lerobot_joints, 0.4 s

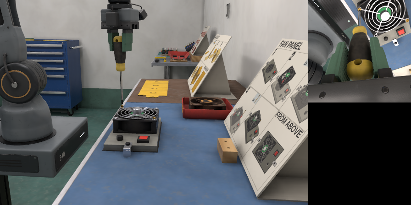R joints -12 -17 118 0 79 -58, 335 56 239, 0 0 -100, 94 -35 0, 31. Torso joints 398. Base. Camera 503 -768 288, -8 97 -25, 100 9 1
{"j1.pos": -11.5, "j2.pos": -17.1, "j3.pos": 117.6, "j4.pos": -0.2, "j5.pos": 79.4, "j6.pos": -57.8, "grip.pos": 33, "t1.pos": 398.5, "forward.pos": 0.0, "left.pos": 0.0, "turn_left.pos": 0.0}

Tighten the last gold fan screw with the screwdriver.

{"j1.pos": -11.5, "j2.pos": -17.1, "j3.pos": 117.6, "j4.pos": -0.2, "j5.pos": 79.3, "j6.pos": -65.9, "grip.pos": 23, "t1.pos": 398.5, "forward.pos": 0.0, "left.pos": 0.0, "turn_left.pos": 0.0}
